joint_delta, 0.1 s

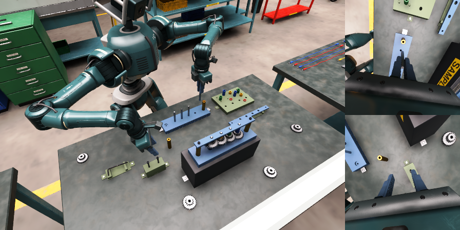R joints 119 90 -120 121 -86 70 -15, 389 -353 129, 24 23 -94, 71 -71 0, 46. L joints 101 18 -92 99 -80 91 -40, 413 19 181, 0 2 -100, 86 -52 -1, 9. Torso joints 414. Base. Camera 722 -667 779, -41 56 -72, 84 54 -6

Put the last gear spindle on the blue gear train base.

R500500500500500500501500 L463477474517460461537491 B500500500
